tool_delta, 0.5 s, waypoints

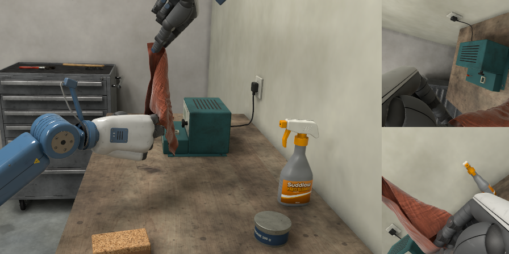R -107 294 959, 18 21 96, 98 0 -19, 0, tips 21 58 178, 35 74 178, 8 74 180, -14 58 80, -31 59 73. L -76 90 981, -53 83 18, -32 0 -95, 0, tips 21 -56 177, 23 -75 179, 9 -64 89, -14 -61 80, -31 -59 72. Camera 469, 1 30 95, 100 -4 0

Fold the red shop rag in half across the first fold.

R500500498500499500500t502520492i497491497m499488494r499503499l500500499 L500500501501502502500t501482494i503519493m500500500r500500500l501500500
